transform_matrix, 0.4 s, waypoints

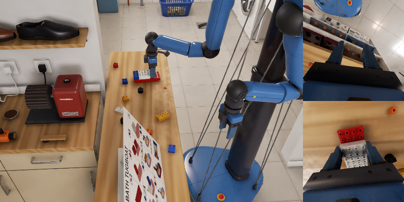R 343 -425 49, 0 0 -100, 20 98 0, 63. L 235 216 157, 0 0 -100, 0 100 0, 49. Base. Camera 791 863 1034, -24 -71 -67, -94 33 0
right matrix: -0.979 0.204 -0.002 0.343 0.204 0.979 -0.001 -0.425 0.001 -0.002 -1.000 0.049; gripper: 0.063
left matrix: -1.000 -0.001 -0.001 0.235 -0.001 1.000 0.002 0.216 0.001 0.002 -1.000 0.157; gripper: 0.049
base: 0.000 0.000 0.000

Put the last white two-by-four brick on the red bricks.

right matrix: -0.979 0.205 -0.003 0.343 0.206 0.979 -0.003 -0.425 0.002 -0.003 -1.000 0.035; gripper: 0.053
